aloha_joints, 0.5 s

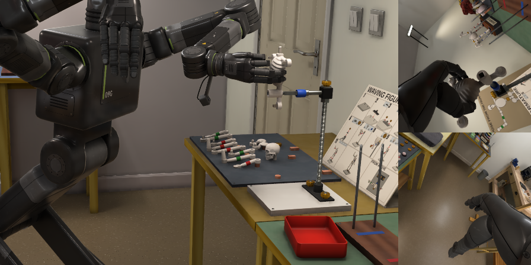R joints 157 67 -114 101 -102 115 -102, 407 -458 428, 0 0 -100, 50 -86 0, 96, tips 15 -12 123, 21 106 124, 4 106 125, -13 107 122, -28 104 102. L joints 119 26 -111 130 13 -99 23, 515 103 347, 79 62 -1, -62 79 -1, 52, tips 15 -14 124, 24 -79 126, 6 -82 125, -10 -43 56, -22 -41 51. Torso joints 230. Base. Camera 1025 -1500 617, -40 88 -25, 91 42 3
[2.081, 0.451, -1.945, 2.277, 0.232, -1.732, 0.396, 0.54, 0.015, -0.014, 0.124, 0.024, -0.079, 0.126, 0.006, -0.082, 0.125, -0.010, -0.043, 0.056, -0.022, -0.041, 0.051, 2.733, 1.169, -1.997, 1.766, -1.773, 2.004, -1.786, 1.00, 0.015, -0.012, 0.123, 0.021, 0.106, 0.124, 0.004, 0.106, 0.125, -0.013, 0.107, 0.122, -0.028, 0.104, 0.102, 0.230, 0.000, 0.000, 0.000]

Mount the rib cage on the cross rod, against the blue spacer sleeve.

[2.105, 0.476, -1.967, 2.263, 0.242, -1.678, 0.393, 0.38, 0.017, -0.047, 0.116, 0.022, -0.063, 0.123, 0.006, -0.063, 0.121, -0.010, -0.043, 0.056, -0.021, -0.041, 0.052, 2.735, 1.167, -1.996, 1.765, -1.772, 2.006, -1.788, 1.00, 0.015, -0.012, 0.123, 0.021, 0.106, 0.124, 0.004, 0.106, 0.125, -0.013, 0.107, 0.122, -0.028, 0.104, 0.102, 0.229, 0.000, 0.000, 0.000]
